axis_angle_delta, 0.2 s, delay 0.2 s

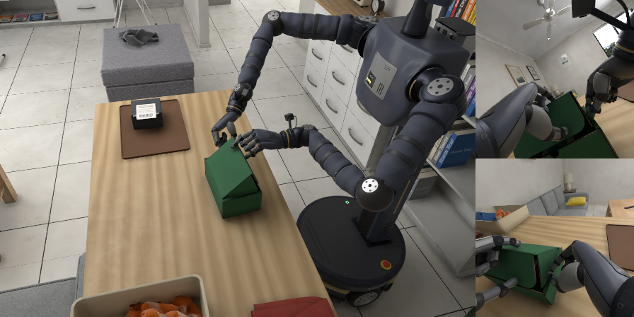R 617 -26 97, -6 71 -70, 100 9 0, 0, tips 18 37 123, 17 56 123, 7 43 69, -10 41 62, -21 40 55. L 586 41 144, 74 -10 -67, -67 -5 -74, 40, tips 16 -8 125, 15 -84 125, 6 -43 74, -10 -40 66, -22 -39 59. Base. Camera 837 919 927, -20 -72 -67, -97 24 3

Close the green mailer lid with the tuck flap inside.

right position: 0.0 0.0 -0.6; rotation: -0.59 0.78 -0.23 0.4; gripper: 0.5; thumb: -0.2 -0.3 0.1; index: -0.1 0.4 0.1; middle: 0.0 0.0 0.1; ring: 0.0 0.1 0.0; little: 0.0 0.0 0.1
left position: 1.0 0.1 -0.6; rotation: 0.67 -0.10 0.74 3.8; gripper: 4.0; thumb: 0.0 -0.1 -0.1; index: 0.0 0.0 0.0; middle: 0.0 0.0 -0.1; ring: 0.0 0.0 0.0; little: 0.0 0.0 0.0
base: 0.0 0.0 0.0
